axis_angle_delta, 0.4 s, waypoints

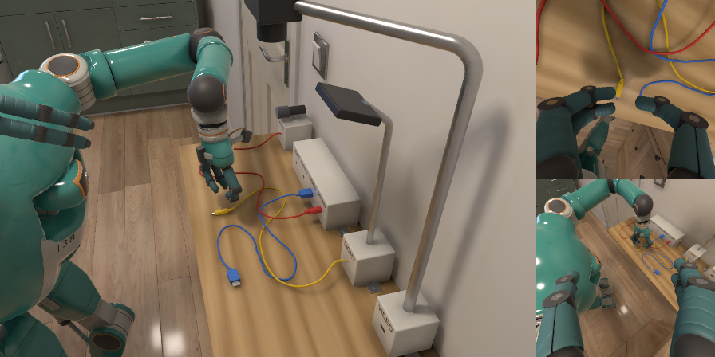R 271 -177 395, 17 75 -64, 98 -21 1, 126, tips 0 -75 146, 12 74 147, -12 74 147. L 435 117 58, 8 -3 -100, 65 -76 8, 24, tips 0 21 130, 12 -20 130, -12 -20 131. Base. Camera 629 -630 680, -11 79 -60, 99 13 -1

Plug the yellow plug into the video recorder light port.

right position: 0.0 0.0 0.0
left position: -0.6 0.1 -2.0; rotation: 0.15 0.33 -0.93 12.0; gripper: 2.4; thumb: 0.0 0.0 0.0; index: 0.0 0.0 0.0; middle: 0.0 0.0 0.0
base: 0.0 0.0 0.0
